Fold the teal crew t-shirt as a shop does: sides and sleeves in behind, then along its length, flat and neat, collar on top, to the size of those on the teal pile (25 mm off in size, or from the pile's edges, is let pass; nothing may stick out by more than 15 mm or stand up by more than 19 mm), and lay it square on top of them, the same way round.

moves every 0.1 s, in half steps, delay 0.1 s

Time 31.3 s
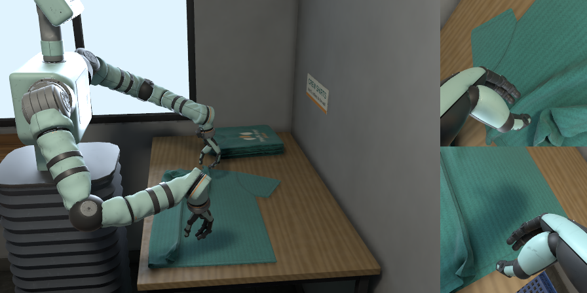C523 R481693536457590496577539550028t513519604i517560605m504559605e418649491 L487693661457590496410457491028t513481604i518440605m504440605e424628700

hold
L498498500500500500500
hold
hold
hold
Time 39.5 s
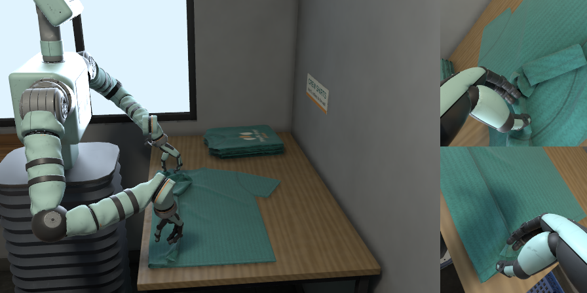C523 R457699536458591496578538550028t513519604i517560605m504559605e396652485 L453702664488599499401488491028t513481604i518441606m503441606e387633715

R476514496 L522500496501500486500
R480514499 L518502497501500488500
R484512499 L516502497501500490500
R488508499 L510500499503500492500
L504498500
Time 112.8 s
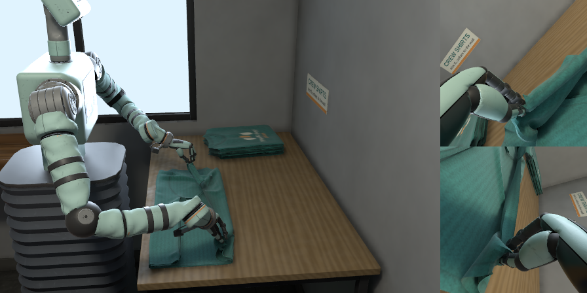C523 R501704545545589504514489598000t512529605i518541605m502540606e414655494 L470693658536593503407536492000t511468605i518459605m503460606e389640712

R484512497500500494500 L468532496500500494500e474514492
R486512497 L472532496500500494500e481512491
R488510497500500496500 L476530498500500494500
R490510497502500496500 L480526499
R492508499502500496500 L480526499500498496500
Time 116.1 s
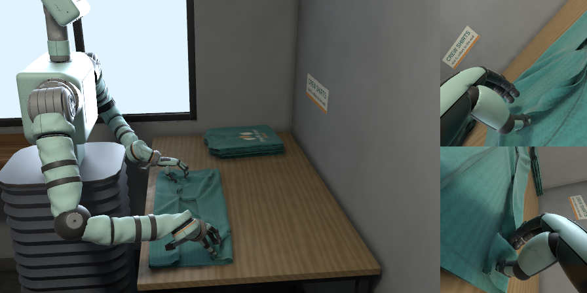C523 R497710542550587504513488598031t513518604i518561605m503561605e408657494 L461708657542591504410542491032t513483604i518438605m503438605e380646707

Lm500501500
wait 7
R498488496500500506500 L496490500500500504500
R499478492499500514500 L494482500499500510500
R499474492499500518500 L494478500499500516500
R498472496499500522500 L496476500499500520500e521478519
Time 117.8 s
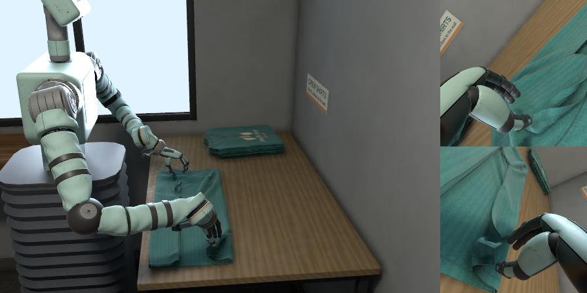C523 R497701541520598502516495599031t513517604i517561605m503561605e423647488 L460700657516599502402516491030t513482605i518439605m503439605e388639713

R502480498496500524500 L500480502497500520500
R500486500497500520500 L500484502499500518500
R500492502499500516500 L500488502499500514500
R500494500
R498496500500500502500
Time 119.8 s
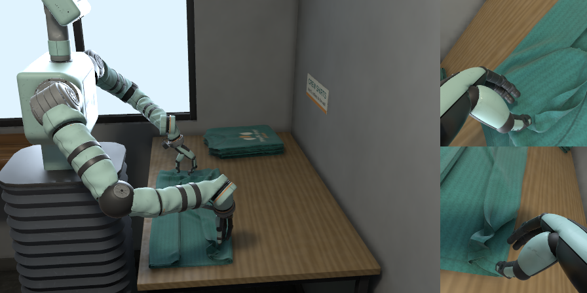C523 R503701539490597477536525590031t513517604i517561605m503561605e439640494 L466702658476597498403476491030t513482605i518439605m503439605e406634711

R500514502492506501500 L500516500498500506500
R498520502496504500500 L498520500
R498528500498502500500 L496522500
R498528500 L496520500
R498524500 L496516500
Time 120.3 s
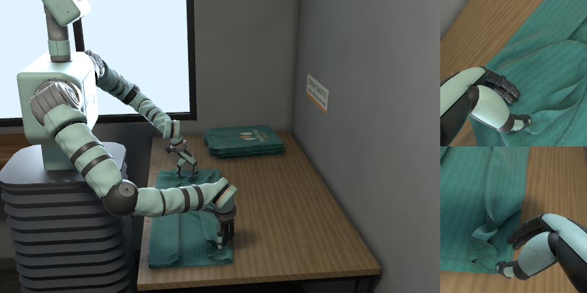C523 R503708540487595472540531586031t513517604i517561605m503561605e439642498 L465708658472596497404472491030t513482605i518439605m503439605e407636709

R498514498 L496508500
R498502500
hold
hold
hold
R494498498 L494498500
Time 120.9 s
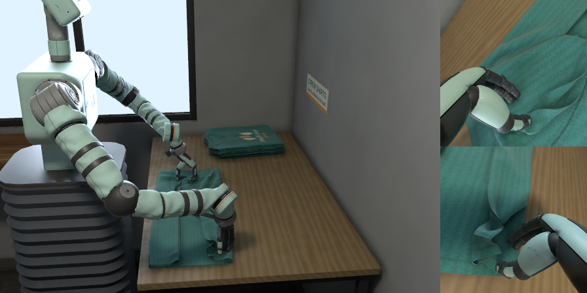C523 R503711539487595472540531586031t513517604i517561605m503561605e439643499 L465710658472596497404472491030t513482605i518439605m503439605e406637709

R490498495 L488498499
R488498493 L486498497
R487496491 L484496497
R485496489e488506493 L482498497
R485498489e486508493 L480498497
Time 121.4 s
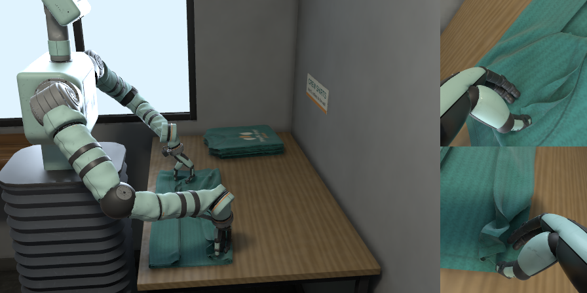C523 R500711537487595472540531586031t513517604i517561605m503561605e436643496 L462710657473596497404472491030t513482605i518439605m503439605e404637710

R485500491 L480498497
R483498489 L478498497
R481496487 L476498496
R481498487 L476498496
R481498487 L476498496
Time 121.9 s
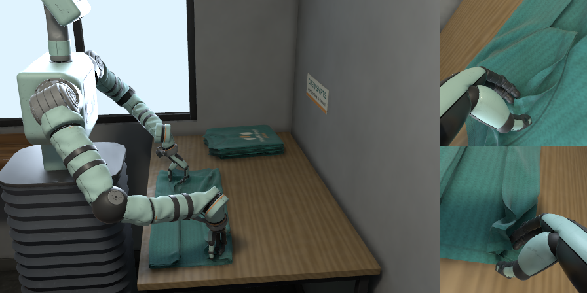C523 R496711534487595472540531586031t513517604i517561605m503561605e432644492 L456710656473596497404472491030t513482605i518439605m503439605e400638711

R479498487 L472498496
R477498484 L470500496
R475498484 L470500494
R475498482 L470498494
R475500482 L468498494
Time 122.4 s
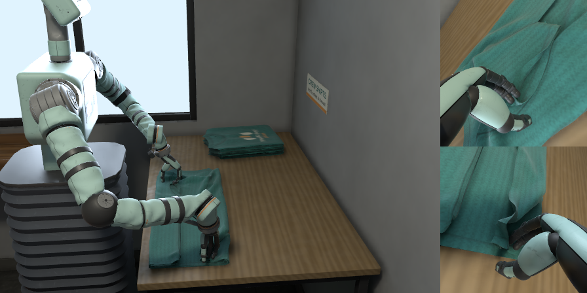C523 R490711531487595472540531586031t513517604i517561605m503561605e428644488 L449710655473596497404472491030t513482605i518439605m503439605e397638712

R475498482 L468500494
R475498482 L470498494
R479498485 L470498496
R481498487 L472498496e490498503
R481492489 L474494496e494496506
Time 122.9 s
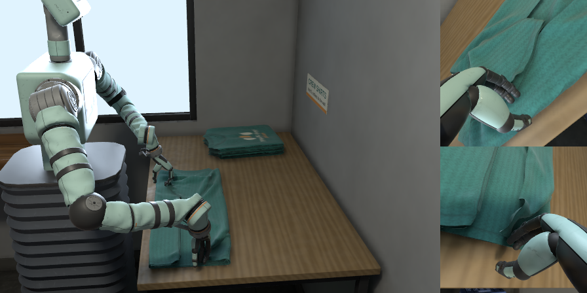C523 R484711526487595472540531586031t513517604i517561605m503561605e422642483 L441710654473596497404472491030t513482605i518439605m503439605e391638713

R483486489 L478488497
R489478491 L484480499
R490472495 L488474499
R494474498 L494474500
R498476500 L498474502
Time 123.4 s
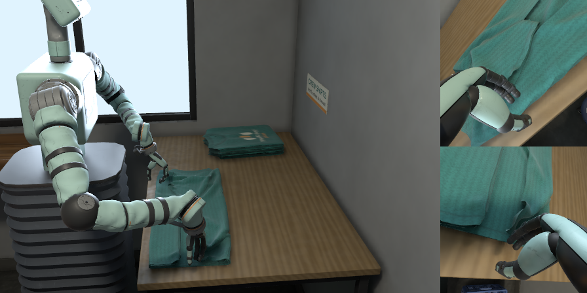C523 R481706524487595472540531586031t513517604i517561605m503561605e420639479 L437706653473596497404472491030t513482605i518439605m503439605e389636714

R500476500 L502476502
R500476500 L504478504
R502476502 L506478504
R504478504 L508480505
R504478504 L508480505
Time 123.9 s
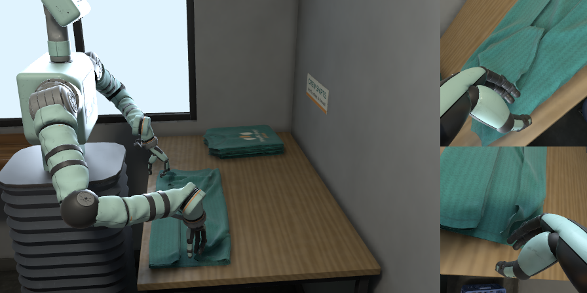C523 R482701524487595472540531586031t513517604i517561605m503561605e421637477 L439700654472596497404472491030t513482605i518439605m503439605e391634716

R504480504 L510482505
R504482504 L510484505
R506482504 L512484505
R506484504 L512484505
R504486504 L510486505
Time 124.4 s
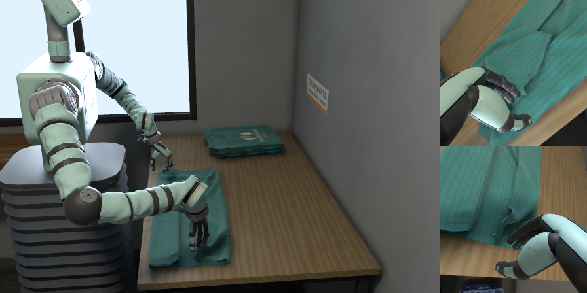C523 R484696525487595472540531586031t513517604i517561605m503561605e423635477 L442696655472596497404472491030t513482605i518439605m503439605e393631717

L506492502
R500496502
hold
R498496500
L500498500500502500500
R502500500 L510496501500504500500
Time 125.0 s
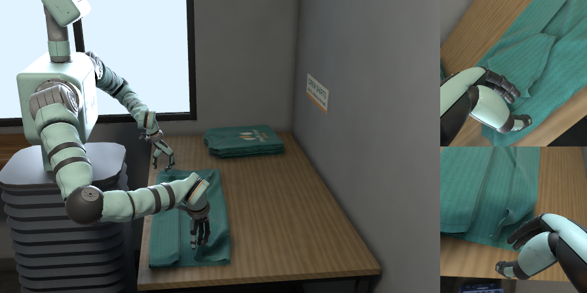C523 R484695526487595472540531586031t513517604i517561605m503561605e423634477 L443695656472596497404472491030t513482605i518439605m503439605e394631717

R506502502 L524492502500508500500
R510502503 L534490502500512500500
R510502503 L540490503500512498500
R510502503 L546490503500514498500
R512502505 L550492503500516500500
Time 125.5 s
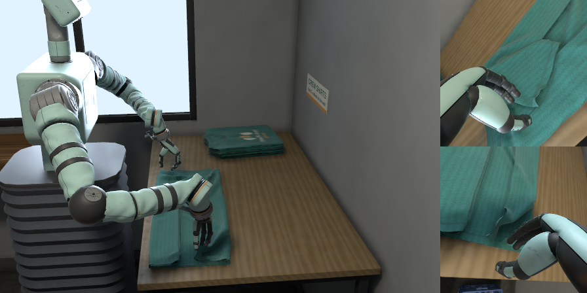C523 R487697526487595472540531586031t513517604i517561605m503561605e426636479 L452694656472596500404472500030t513482605i518439605m503439605e400629717

R514504505 L556492504500518500500
R516506505 L558494504500518498500
R518506503 L560496502500518498500
R516506505 L562496502500520500500
R516506505 L564496504500518500500
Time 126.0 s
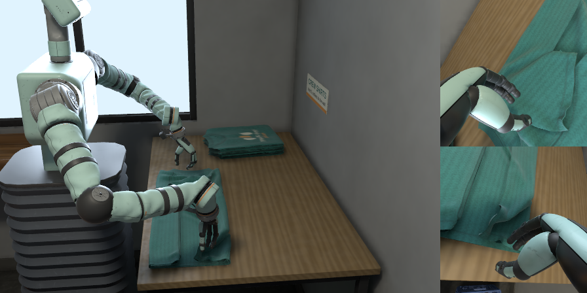C523 R491699528487595472540531586031t513517604i517561605m503561605e429637483 L468693657473596505405472517030t513482605i518439605m503439605e411628713

R516506503 L562498504500512498500
R516504505 L560502502500506498500
R516504505 L558506502
R514504503 L554510502
R514504505 L550512501
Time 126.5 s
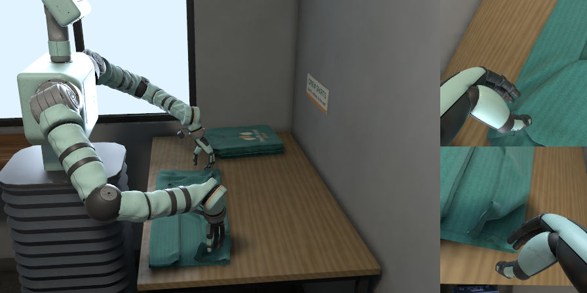C523 R496701529487595472540531586031t513517604i517561605m503561605e433638486 L486695658473596507407472524030t513482605i518439605m503439605e421629707

R512502505 L544512501
R510502503 L538512503
R508502503 L534510502
R506502502 L526508500
L514504499
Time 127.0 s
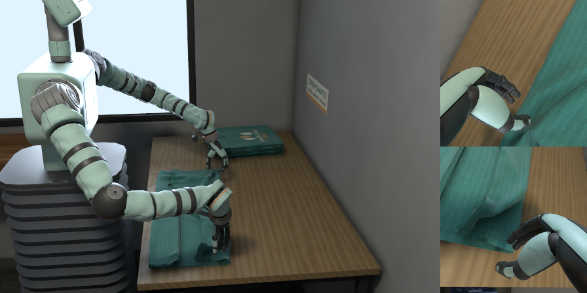C523 R500703530487595472540531586031t513517604i517561605m503561605e435639489 L497699659473596507407472524030t513482605i518439605m503439605e428631700

R500496500
hold
hold
R498500500 L494498494
R500504500 L491500487
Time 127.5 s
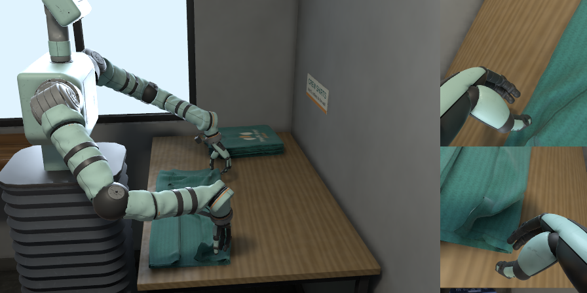C523 R500703530487595472540531586031t513517604i517561605m503561605e435639489 L499699659473596507407472524030t513482605i518439605m503439605e428631699

R500508500 L487504483
R500510500 L485506479
R498512500 L483508479
R498512502 L483510479
R498512502 L481512481
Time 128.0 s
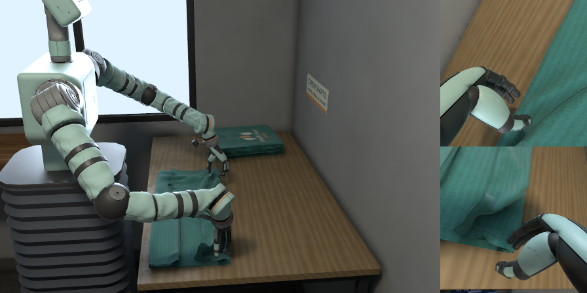C523 R501706530487595472540531586031t513517604i517561605m503561605e435641491 L495701653473596507407473524030t513482605i518439605m503439605e427634698

R500512500 L481514483
R500512500 L481514485
R498512502 L483514487
R498512500 L483516489
R498510500 L484516493
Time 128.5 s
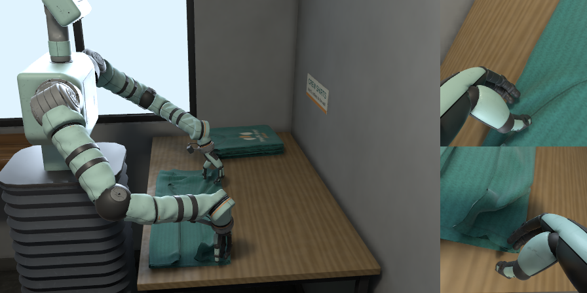C523 R501711530487595472540531586031t513517604i517561605m503561605e435642493 L491706649473596507407472524030t513482605i518439605m503439605e425637697

R498508500 L488514495
R498506500 L490510497
L492504497
hold
hold
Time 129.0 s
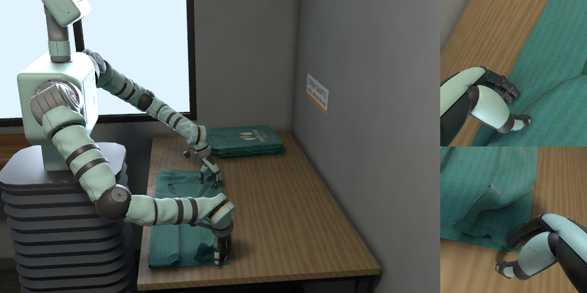C523 R501713530487595472540531586030t513517604i517561605m503560605e435643494 L488709648473596507407473524030t513482605i518439605m503439605e424639696

Rm500501501
hold
Rm500502501 L498498506
L497498512
L495498514
Ri501500500 L495496516
L495496518
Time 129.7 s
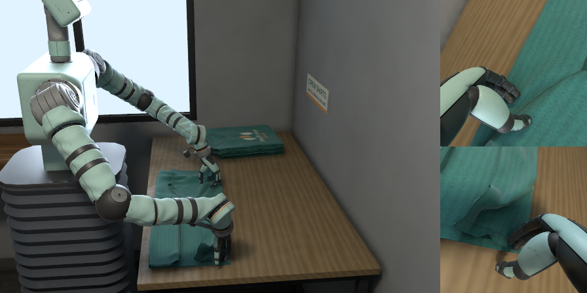C523 R501713530487595472540531586030t513517604i517561605m503560605e435643494 L488710650473596507407472524030t513482605i518439605m503439605e423638698

Rm500503500 L495498518
L495498520
L495498522
L495498522
L492498524
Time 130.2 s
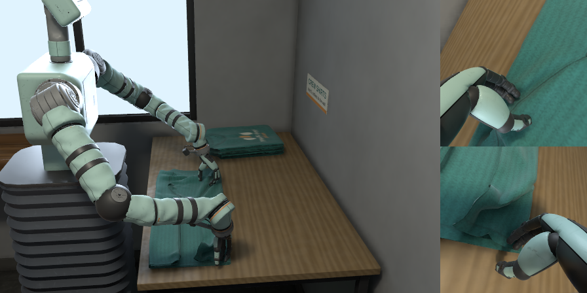C523 R501713530487595472540531586030t513517604i518560605m504561605e435643494 L487710656473596507407473524030t513482605i518439605m503439605e421637701

Ri499501500m500502501 L492496526
L492496526
L492498526
L492498528
L492498528
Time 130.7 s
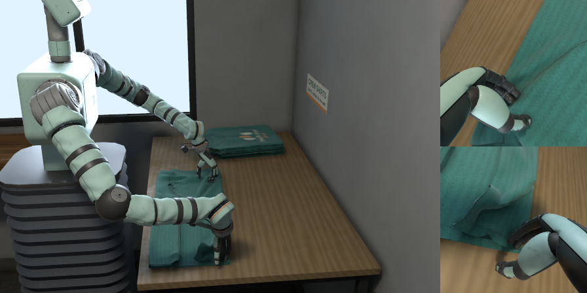C523 R501713530487595472540531586031t513517604i517561605m504561605e435643494 L485710662473596507407473524030t513482605i518439605m503439605e418635704

L492498530
L490498529e493486514
L490498529
Rm500501501 L490498529
L490500531
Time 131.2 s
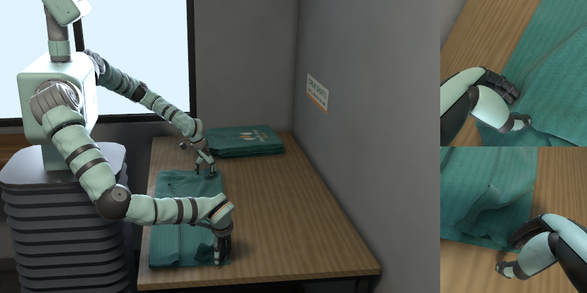C523 R501713530487595472540531586031t513517604i517561605m504561605e435643494 L483710671473596507407473524030t513482605i518439605m503439605e414632709

L490500531
Ri501500501 L490498531
L490498531
L490498531
Ri500501500 L490498533
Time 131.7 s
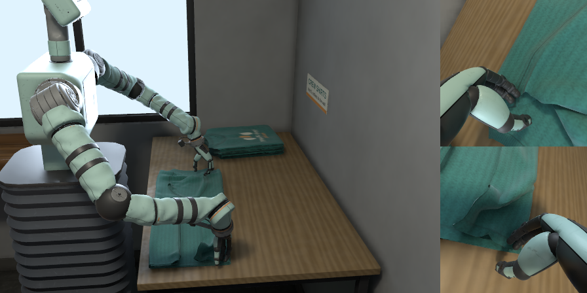C523 R501713530487595472540531586030t513517604i518560606m504561606e435643494 L480710680473596507407473524030t513482605i518439605m503439605e411629712

L488500533
Rm499501500 L488500533
L490498529
L490496529
L492496528
